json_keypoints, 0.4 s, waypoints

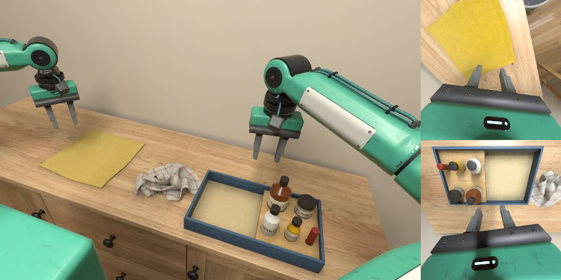R 568 -276 189, -1 0 -100, -18 98 0, 42. L 544 338 143, 0 0 -100, -80 60 0, 42. Base. Camera 71 -267 561, 78 22 -58, 32 -95 7
{"right": {"points": [568.3, -276.0, 308.9, 573.3, -306.6, 188.9, 562.0, -245.3, 188.9]}, "left": {"points": [543.5, 337.3, 263.5, 519.0, 356.0, 143.4, 568.7, 319.2, 143.5]}, "base": [0.0, 0.0, 0.000]}

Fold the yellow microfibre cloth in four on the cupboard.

{"right": {"points": [574.8, -167.7, 278.9, 588.9, -195.8, 159.0, 559.0, -141.1, 158.8]}, "left": {"points": [574.4, 369.3, 203.5, 544.9, 374.3, 83.2, 606.0, 364.2, 83.7]}, "base": [0.2, 0.3, 0.000]}
